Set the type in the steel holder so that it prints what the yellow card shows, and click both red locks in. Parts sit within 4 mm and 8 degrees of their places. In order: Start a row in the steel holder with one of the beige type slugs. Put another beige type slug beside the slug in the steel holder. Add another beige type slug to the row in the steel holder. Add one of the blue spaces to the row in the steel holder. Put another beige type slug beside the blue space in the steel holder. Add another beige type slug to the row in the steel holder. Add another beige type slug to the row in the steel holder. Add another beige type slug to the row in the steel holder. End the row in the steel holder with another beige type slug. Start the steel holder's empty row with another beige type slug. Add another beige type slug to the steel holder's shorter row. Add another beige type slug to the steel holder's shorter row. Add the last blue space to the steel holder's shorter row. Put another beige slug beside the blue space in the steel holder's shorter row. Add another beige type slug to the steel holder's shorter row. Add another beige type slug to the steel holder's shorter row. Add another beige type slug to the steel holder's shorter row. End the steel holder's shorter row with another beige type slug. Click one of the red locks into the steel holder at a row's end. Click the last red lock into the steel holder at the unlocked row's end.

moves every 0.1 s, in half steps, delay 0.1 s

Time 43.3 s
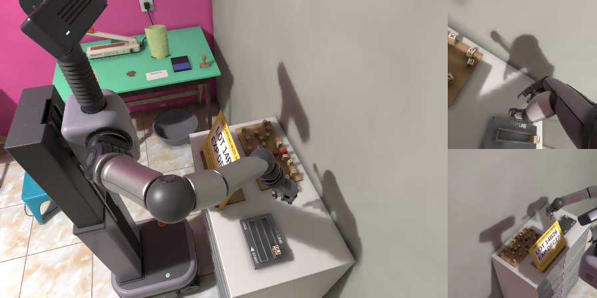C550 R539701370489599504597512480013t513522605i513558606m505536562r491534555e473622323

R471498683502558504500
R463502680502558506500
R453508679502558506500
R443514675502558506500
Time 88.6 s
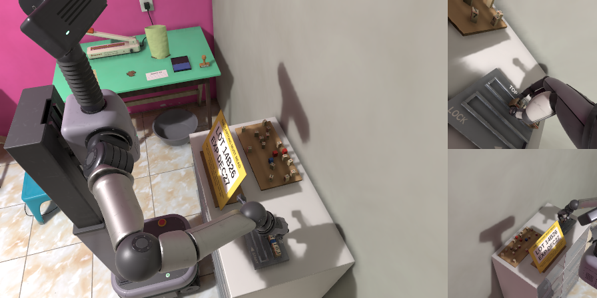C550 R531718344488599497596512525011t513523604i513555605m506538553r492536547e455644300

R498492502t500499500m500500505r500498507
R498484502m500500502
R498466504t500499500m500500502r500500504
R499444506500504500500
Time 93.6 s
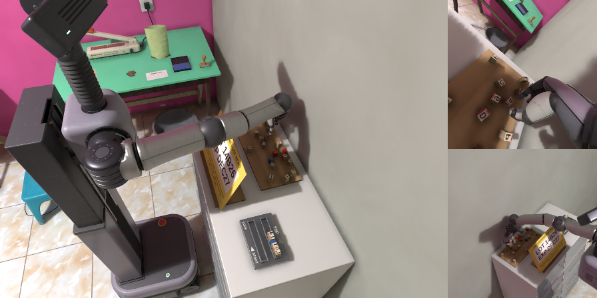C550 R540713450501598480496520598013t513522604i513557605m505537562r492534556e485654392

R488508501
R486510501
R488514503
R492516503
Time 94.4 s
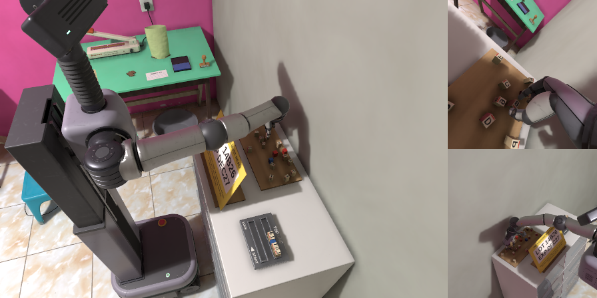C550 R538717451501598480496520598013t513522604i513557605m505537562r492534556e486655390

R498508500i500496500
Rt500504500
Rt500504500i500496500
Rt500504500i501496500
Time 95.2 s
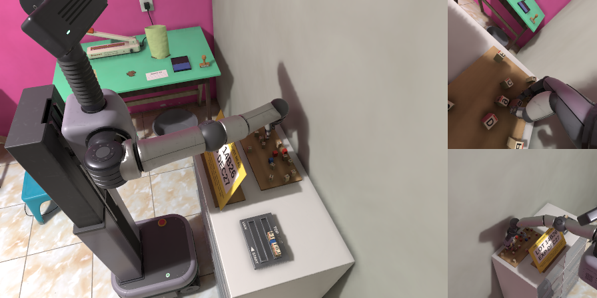C550 R538720451501598480496520598006t513526604i513552605m505537562r492534555e485656390

R498488500t501510497i501491497m500500497
R498476500m500500497r500500498
R498458500r500500498
R496442498500498500500m500500497r500500498
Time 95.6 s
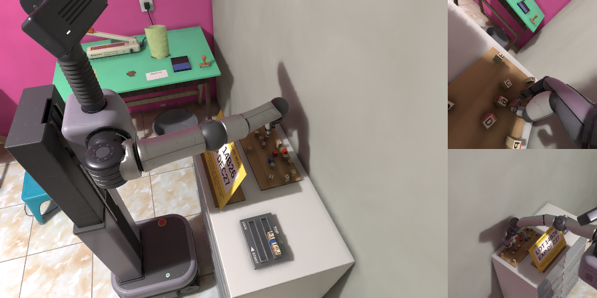C550 R538718451501598480496520598004t513527604i513551605m505537558r492534552e486655390

R495418486500484500500r500500498
R492402471500464500500
R490400449500436500500m500500498r500500498
R486410429500414502500
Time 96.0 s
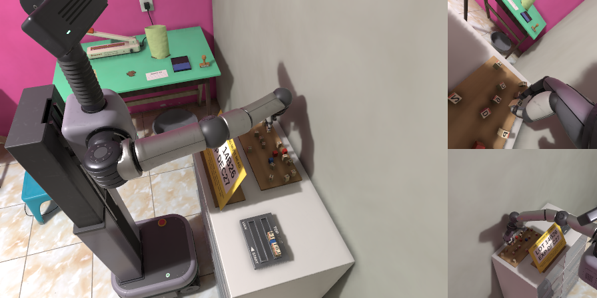C550 R537705448503598480485520597004t513527604i513551605m505537556r492534550e487648387

R485426417502398502500
R483442413502392502500m500501498r500501499
R484452409502388502500
R482460409500386502500
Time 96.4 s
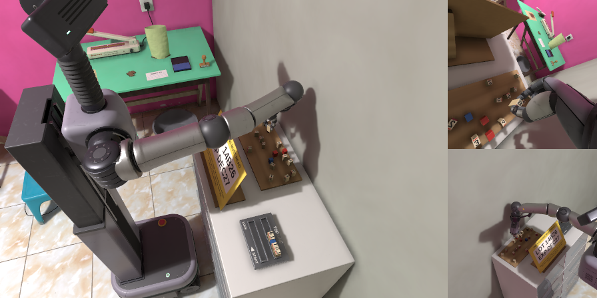C550 R536693435513598486437519575005t513528604i513551605m505538553r492534548e488644383

R484468409500386502500
R484474409498386504500r500501499
R484478409498386504500
R486482409498386504500
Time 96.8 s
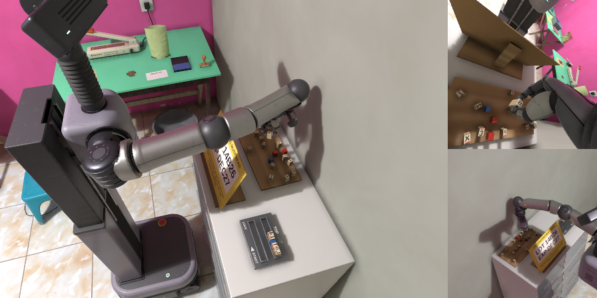C550 R534688421518598496404518523005t513528604i513551605m505538553r492535548e489641380

R486484409498386502500
R486486409498386502500e500454430
R486488411498386502500e492440430
R486492411496388502500e484432431
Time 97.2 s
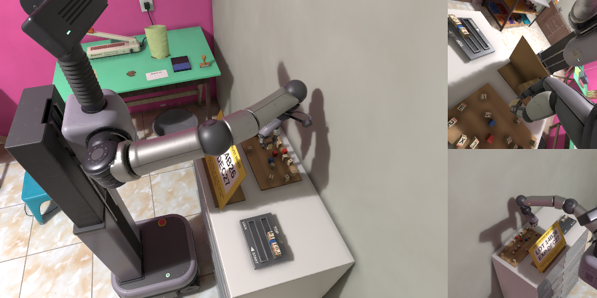C550 R532686405516598508413518454005t513528604i513551605m505538553r492536547e489633367

R486494411496388504500e480436425
R489498413496388504500
R489500413498386502500
R489502415498386502500
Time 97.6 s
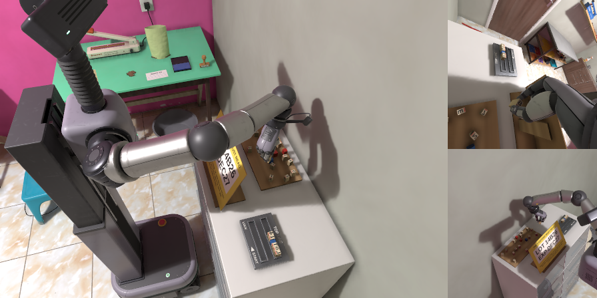C550 R531685392508599513450516415005t513528604i513551605m505538553r492536547e487626358

R489502417498386500500
R489506419496386500500
R491508420496386500500
R491512422496386500500
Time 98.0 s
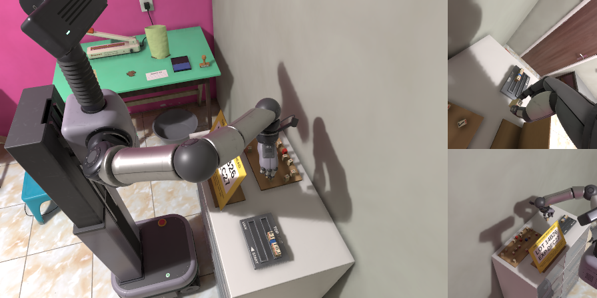C550 R529686378499599515511515402005t513528604i513551605m505538553r492536547e481621341

R491514422498386500500
R492518424498388498500
R492522424498388498500
R492528426498388498500
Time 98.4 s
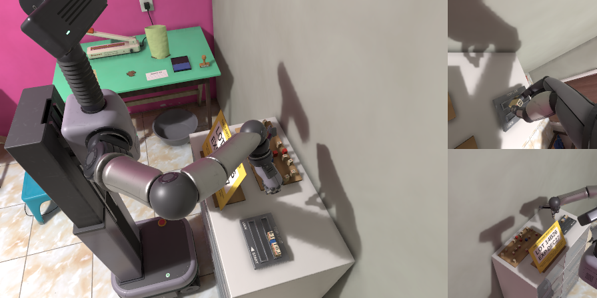C550 R528689365491599510567514427005t513528604i513551605m505538553r492536547e472624322

R494534430498386498500
R496542434498388496500
R499550442500396496500
R502554454500410496500
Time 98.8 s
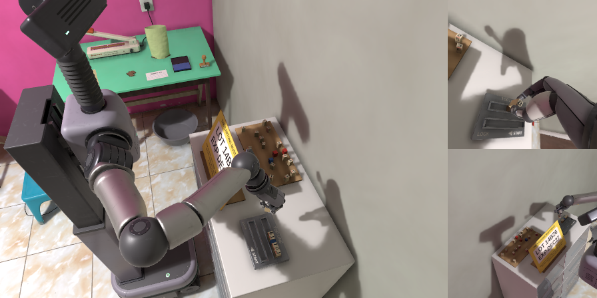C550 R527695353488599503597513481005t513528604i513551605m505538553r492536547e459635304

R503556468500430496500
R506554481498448498500
R505546494498468498500
R506536501500480500500
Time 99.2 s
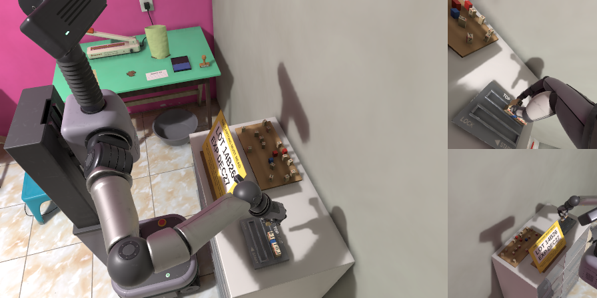C550 R528704348489599498597511519005t513528604i513551605m505538553r492536547e451645299

R504526504
R502518506
hold
R500506504
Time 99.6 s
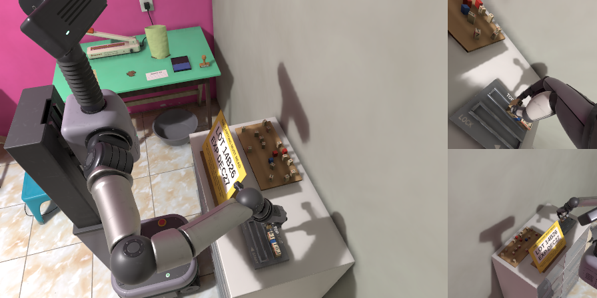C550 R529708348489599497596511525005t513528604i513551605m505538553r492536547e453645299

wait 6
R500498502
hold
hold
R500504502500500498500
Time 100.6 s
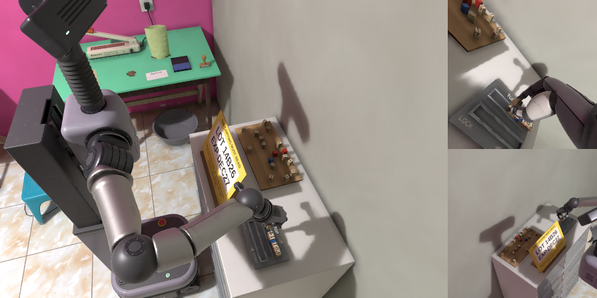C550 R529709348489599498596511525005t513528604i513551605m505538553r492536547e453644299

R498512502502498496500
R498520502
R498526500
R498526502500500498500
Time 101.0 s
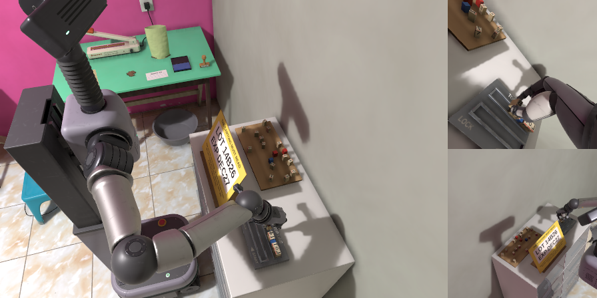C550 R529711348490600498596510526005t513528604i513551605m505538553r492536547e453645299

R498524502
R498520502
R500516502
R500512500
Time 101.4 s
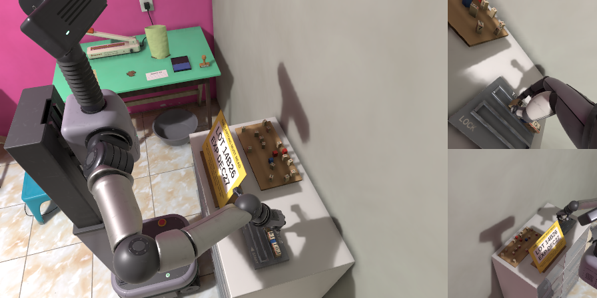C550 R529715348491600498596509526005t513528604i513551605m505538553r492536547e454645300

R500510498
R500506498
R500504496
hold
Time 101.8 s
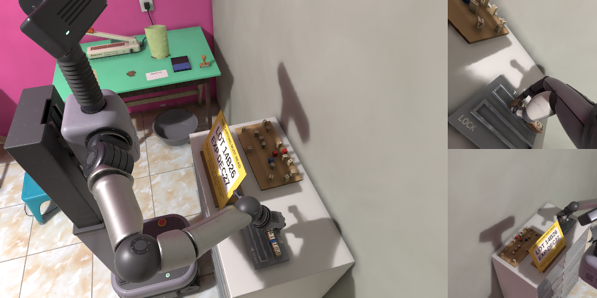C550 R529717348491600498596509526005t513528604i513551605m505538553r492536547e454645300

R500500498
R500500500
R500502502
hold
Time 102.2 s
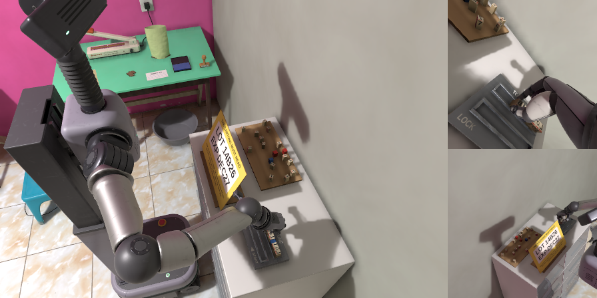C550 R529717347491600498596509526005t513528604i513551605m505538553r492536547e454645300

hold
hold
Rt501506498i501494498
Rt500502500i500498500
Rt500499500i500501500
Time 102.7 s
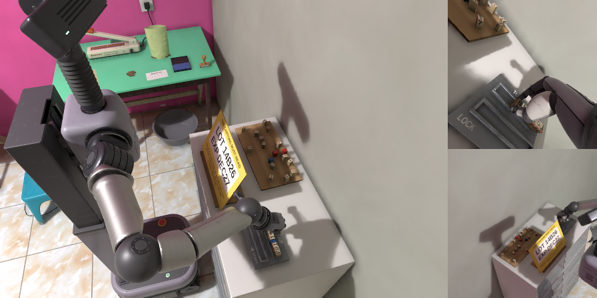C550 R529718347491600498596509526005t513527604i513552605m505538553r492536547e454645300

Rt500498500i500502500
Rt500497500i500503500
Ri500502500
Rt500498500
Rt500498500i500501500m500499504r500499504
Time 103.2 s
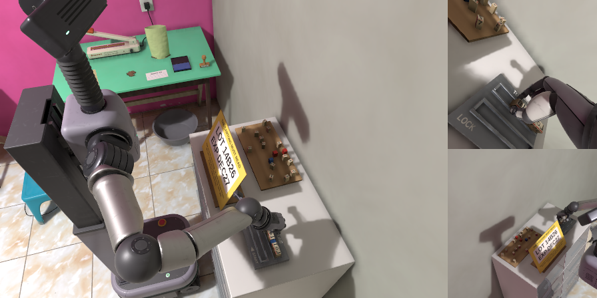C550 R529718347491600498596509526010t513524604i513555605m505538553r492536547e454645300

R498496502t500498500i500501500m500498506
R498488500i500501500m500499504r500499505
R498476502i500501500m500498504r500499505
R500456504500502500500t500499500m500499503
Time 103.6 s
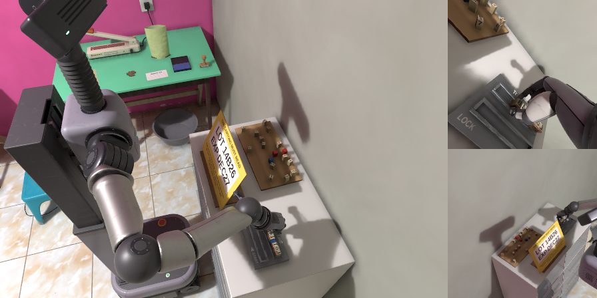C550 R529717347491600498596509526011t513523604i513556605m505537557r492534552e454645300

R501436510500504500500m500499503
R502412528500510498500m500500502r500500501
R504398550500520498500r500500501
R507396584500534498500m500501501e543442535
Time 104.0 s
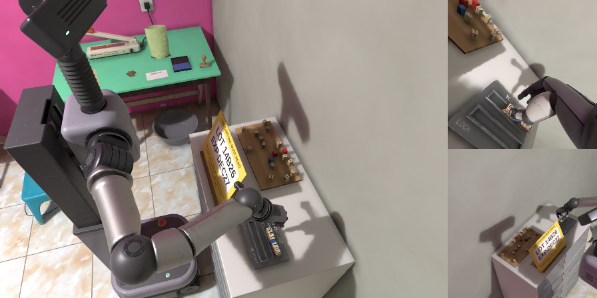C550 R530706349492600499597509522012t513522604i513557605m505535561r492534555e453645299

R512402615500546496500m500501501
R514424641499556494500
R515448655499562494500m500501501
R516476663499566492500
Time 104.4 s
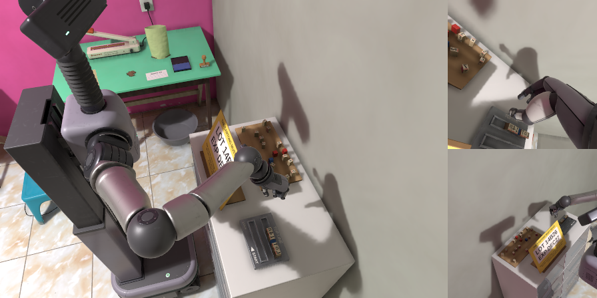C550 R532692367493600500600507497012t513522604i513557605m505536561r492534556e462633308

R514500665499568492500
R514528665497566492500
R511552658497564492500e580512692
R509572634499554494500e562538669
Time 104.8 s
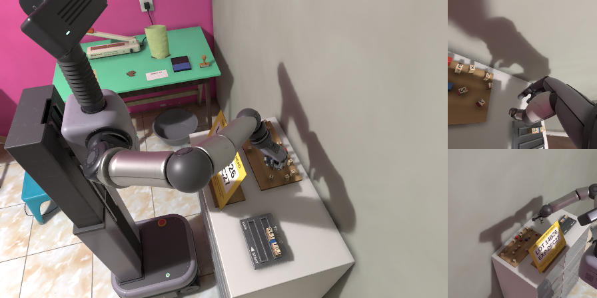C550 R535692393497600500592503461012t513522604i513557605m505537562r492534556e479621335

R505584606499542494500
R502580572500528496500
R500572544500516498500
R498554524500508498500
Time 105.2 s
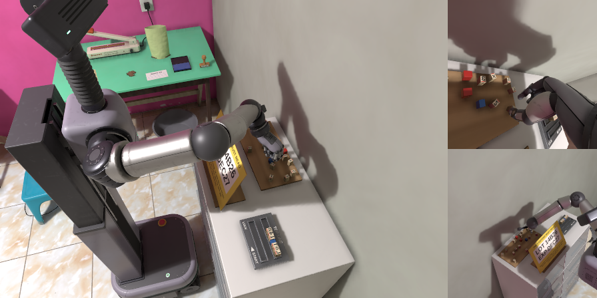C550 R537705410499600500580501440012t513522604i513557605m505537562r492534556e488628360

R499540512
R499526506
R498518502
R498510500
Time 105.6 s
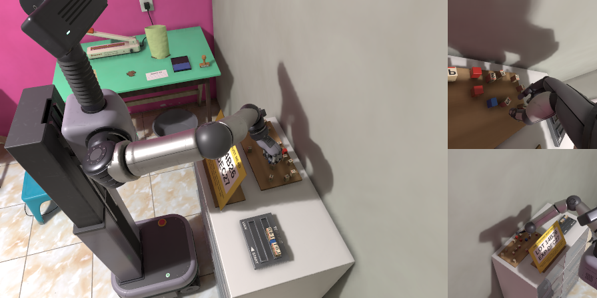C550 R537712412500600500579500439012t513522604i513557605m505537562r492534556e489633365

R498506500
hold
hold
hold
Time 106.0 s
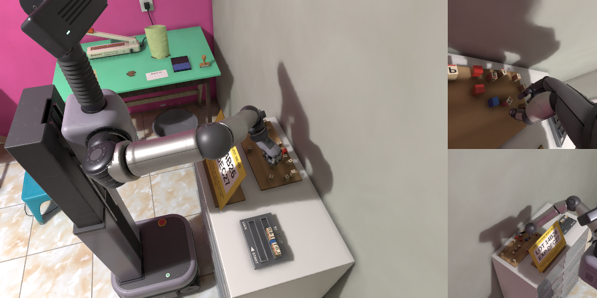C550 R537713412500600500579500439012t513522604i513557605m505537562r492534556e489633365

R502502502
R508506503
R512510503
R512514505
R508516503
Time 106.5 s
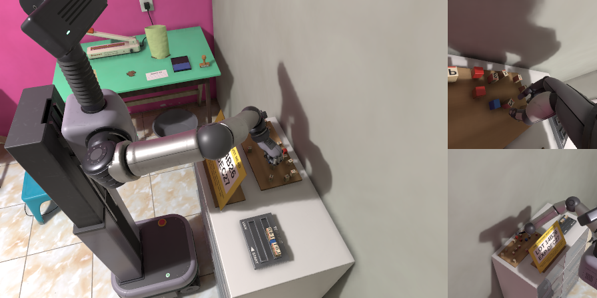C550 R538714412500600500579500439012t513522604i513557605m505537562r492534556e489634366

R504516502
R500518502
R498520500
R498516500
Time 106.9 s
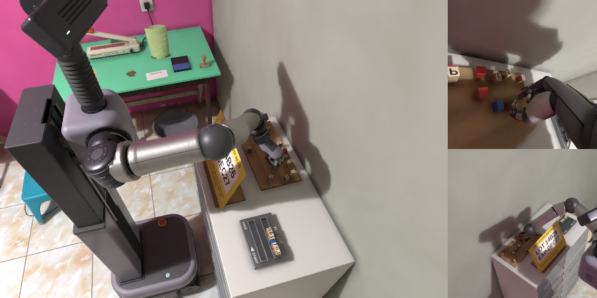C550 R539717412500600500579500439012t513522604i513557605m505537562r492534556e490637367

R498510500t500503500i500497500
R498504502t500504500i500496500
R498502502i500496500
Rt500503500i500496500
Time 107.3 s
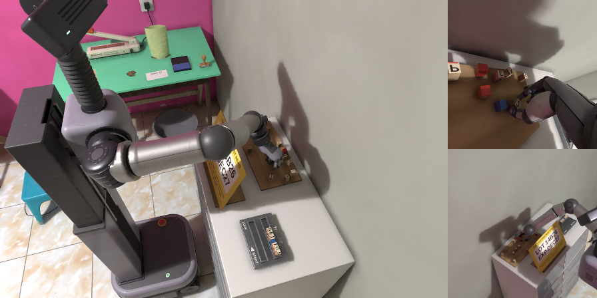C550 R539719412500600500579500439008t513525604i513554605m505537562r492534556e490638368

Rt500503500i500496500
Ri500495500
Rt500501500i500498499
Rt500505499i501494498m500500499r500500499
R498498500t501509497i502491496m500500497r500500497
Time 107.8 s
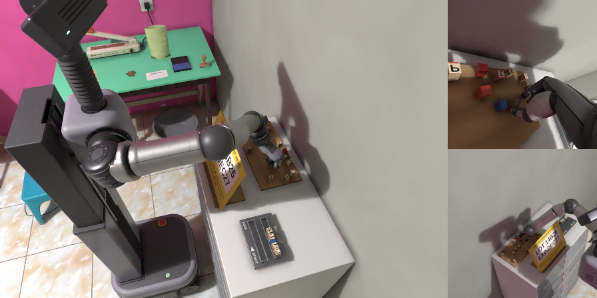C550 R539719412500600500579500439006t513526604i513552605m505537562r492534555e490638368

R498488500i501492497
R498476500t501510497i501491497m500500497
R498458500500502500500m500500497r500500498
R498444496500506500500r500500498
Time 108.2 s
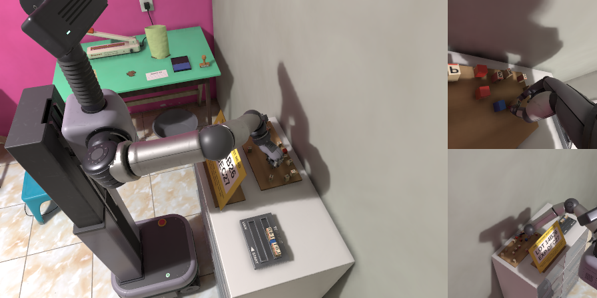C550 R539718412500600500579500439004t513527604i513551605m506537559r492534553e490637368

R494438476500528500500m500500497r500500498
R490440451500552500500
R484452425500580500500m500500498r500500498
R480464407500596500500m500500498
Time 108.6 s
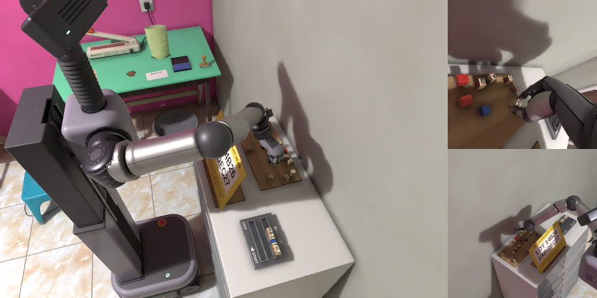C550 R539708408500600500567500426004t513527604i513551605m506537556r492534551e489633365

R479476397500606500500
R479482395498610500500m500500498r500501498
R479488393498612500500
R479492393498614502500
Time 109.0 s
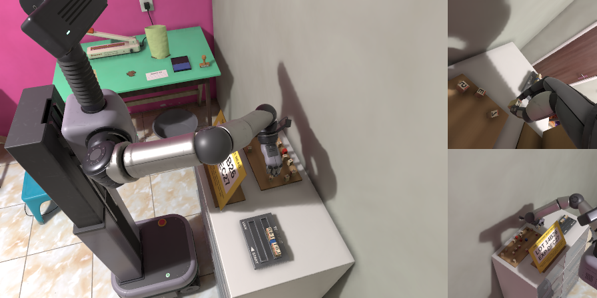C550 R535704389500600501507501400004t513527604i513551605m506537553r492535548e489632359

R479496393498614502500
R479498393498612502500m500501499r500501499
R477502394498612500500e493510444
R477504396498610500500
